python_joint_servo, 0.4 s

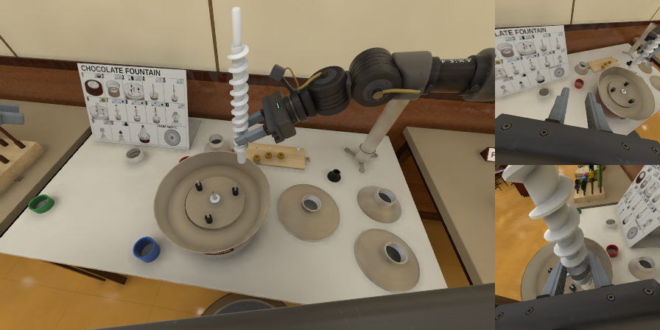R joints 100 40 -106 116 -17 14 -94, 490 -25 300, 1 88 -48, 100 -1 0, 36. L joints 88 87 -61 114 -59 25 -94, 490 409 389, 54 -61 -57, -75 -66 0, 28. Torso joints 671. Base. Camera 126 -7 640, 62 -6 -78, -9 -100 0
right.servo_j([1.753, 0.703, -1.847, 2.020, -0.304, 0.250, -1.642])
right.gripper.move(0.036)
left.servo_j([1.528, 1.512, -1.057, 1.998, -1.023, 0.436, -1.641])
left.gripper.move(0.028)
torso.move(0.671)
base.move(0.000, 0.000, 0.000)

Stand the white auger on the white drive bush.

right.servo_j([1.721, 0.497, -1.843, 1.999, -0.275, 0.307, -1.699])
right.gripper.move(0.000)
left.servo_j([1.528, 1.511, -1.057, 2.000, -1.023, 0.435, -1.640])
